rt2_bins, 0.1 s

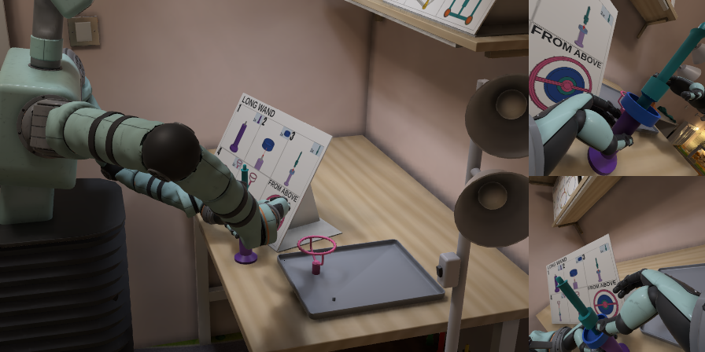R 479 -180 903, -22 92 -33, 97 22 -2, 49, tips 13 9 105, 17 70 106, 3 70 105. L 457 -117 803, 0 -98 -17, -100 0 0, 23, tips 14 -20 104, 20 -55 105, 3 -56 105. Base. Camera 155 -1522 1555, 22 89 -39, 97 -24 0

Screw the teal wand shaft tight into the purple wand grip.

0 126 129 126 135 128 133 99 128 128 128 128 128 128 128 128 128 128 128 128 128 128 128 230 128 128 128 128 128 128 128 128 128 128 128 128
